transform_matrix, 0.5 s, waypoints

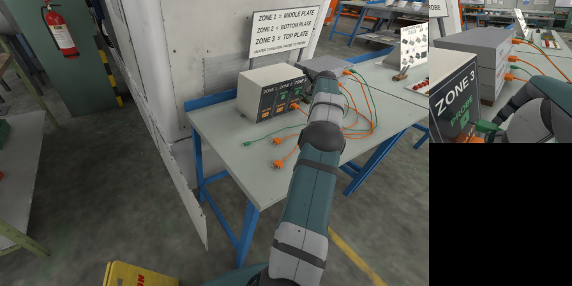R 727 -498 118, 61 12 -79, 20 -98 0, 2, tips 15 33 124, 16 57 126, 7 44 65. Base. Head -15 42. Camera 21 151 575, 72 -19 -67, -26 -97 0
matrix: 0.771 0.197 0.605 0.727 0.154 -0.980 0.123 -0.498 0.618 -0.002 -0.786 0.118; gripper: 0.002; thumb: 0.015 0.033 0.124; index: 0.016 0.057 0.126; middle: 0.007 0.044 0.065
base: 0.000 0.000 0.000
head: -0.263 0.733

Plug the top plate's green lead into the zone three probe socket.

matrix: 0.769 0.202 0.607 0.741 0.156 -0.979 0.128 -0.499 0.620 -0.003 -0.784 0.117; gripper: 0.000; thumb: 0.016 0.040 0.123; index: 0.017 0.051 0.124
head: -0.262 0.730
